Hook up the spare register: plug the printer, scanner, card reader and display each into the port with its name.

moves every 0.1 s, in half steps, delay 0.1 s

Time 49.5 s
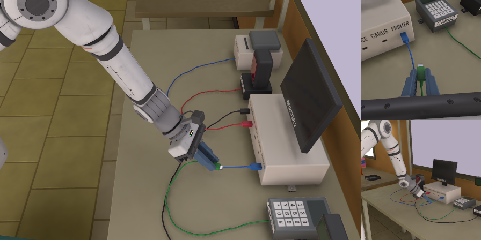C547 R523689390567571478469500405015e441568385

R574516549500468500500
R569518528501470498500
R555514513501474498500
R537510509500480500500
R520504505500488500500
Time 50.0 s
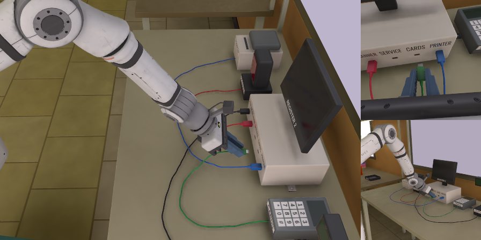C547 R541690401571571498497499400015e446576382

R506500500
hold
hold
hold
R504500501
R508500501
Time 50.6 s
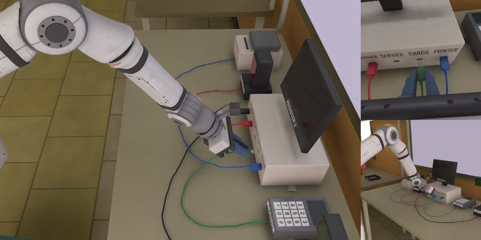C547 R544691401571571501502499400015e448578381

R510500501
R511500499
R513498500
R513498500
R511500499
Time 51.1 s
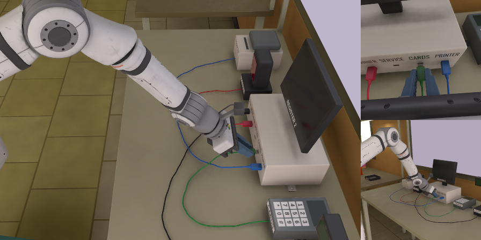C547 R547691401571571501502499400015e448580381

R513500500
R515500501
R515500499
R517500500
R519500500
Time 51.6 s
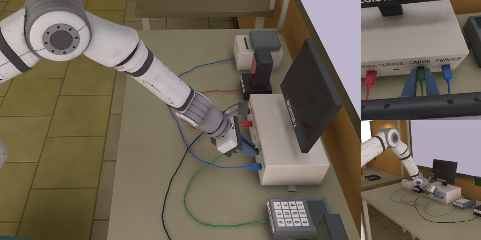C547 R549691401570571501503499400015e449581380

R521500501
hold
hold
R508500501
R498500499
